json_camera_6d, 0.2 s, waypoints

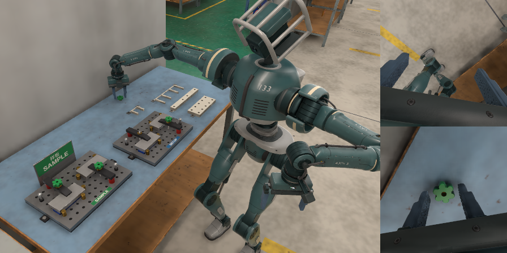R -399 -175 1734, -4 80 60, 94 -17 29, 47. L 287 244 945, -5 80 60, -100 -4 -2, 110. Base. Camera 941, 5 -80 -60
{"right": {"position": [-0.399, -0.175, 1.734], "rotation": [-0.334, -0.578, 0.745, 0.942, -0.168, 0.291], "gripper": 0.047}, "left": {"position": [0.287, 0.244, 0.945], "rotation": [-0.008, 0.600, -0.800, -0.999, -0.041, -0.021], "gripper": 0.110}, "base": [0.000, 0.000, 0.000]}

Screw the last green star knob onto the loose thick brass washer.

{"right": {"position": [-0.399, -0.169, 1.738], "rotation": [-0.332, -0.579, 0.745, 0.942, -0.167, 0.291], "gripper": 0.047}, "left": {"position": [0.287, 0.244, 0.945], "rotation": [-0.010, 0.601, -0.799, -0.999, -0.042, -0.019], "gripper": 0.110}, "base": [0.000, 0.000, 0.000]}
